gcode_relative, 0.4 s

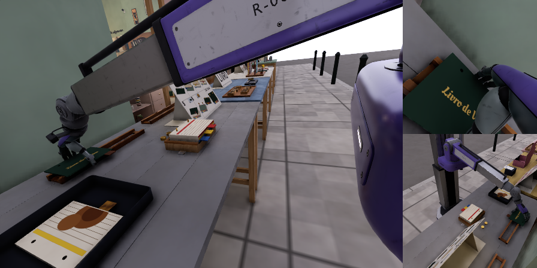R 877 122 819, 2 -14 -99, 97 23 -2, 93, tips 15 -22 117, 21 116 112, 4 116 117, -12 115 114, -28 105 96. Base. Camera 176 306 1107, 57 -73 -39, -81 -57 -12

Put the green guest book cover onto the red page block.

G91 G1 X0.6 Y0.0 Z16.5
M100 (thumb) 0.5 4.6 1.1
M100 (index) 0.1 -2.2 0.5
M100 (middle) 0.0 -1.4 0.7
M100 (ring) -0.6 -1.8 0.0
